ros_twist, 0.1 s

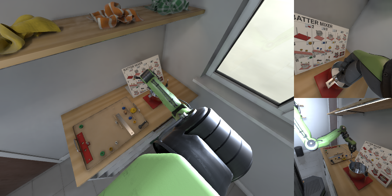R 507 -431 230, 3 -1 -100, 45 -89 2, 10, tips 15 33 124, 24 58 126, 6 58 125, -10 44 56. Base. Head -41 53. Camera 106 -49 800, 46 -40 -80, -65 -76 0

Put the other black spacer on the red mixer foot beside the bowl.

twist: {linear: {x: 0.002, y: 0.000, z: -0.030}, angular: {x: 0.00, y: 0.01, z: 0.07}}
gripper: {position: 0.000}
thumb: {thumb_x: 0.000, thumb_y: 0.000, thumb_z: 0.000}
index: {index_x: 0.000, index_y: 0.000, index_z: 0.000}
middle: {middle_x: 0.000, middle_y: 0.000, middle_z: 0.000}
ring: {ring_x: 0.000, ring_y: 0.000, ring_z: 0.000}
cmd_vel: {linear: {x: 0.000, y: 0.000}, angular: {z: 0.00}}
head: {pan: 0.00, tilt: 0.00}
